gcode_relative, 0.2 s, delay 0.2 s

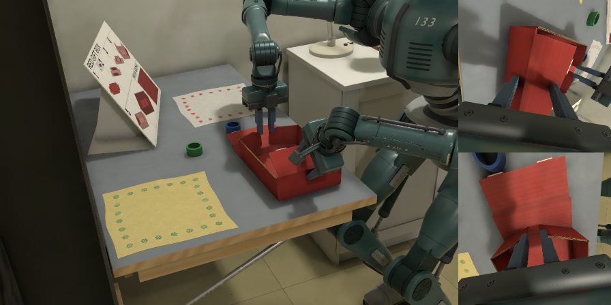R 425 -162 844, 1 -1 -100, -100 10 -1, 22. L 449 70 861, -7 -67 -74, -7 -74 67, 57. Base. Camera 1049 950 1488, -36 -79 -49, -89 45 -7

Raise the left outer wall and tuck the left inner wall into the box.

T1 G91 G1 X0.0 Y0.0 Z0.0 A0.0 B0.0 C0.0 S25.5
T2 G91 G1 X-0.3 Y-1.9 Z-2.5 A4.8 B-0.5 C0.1 S55.8
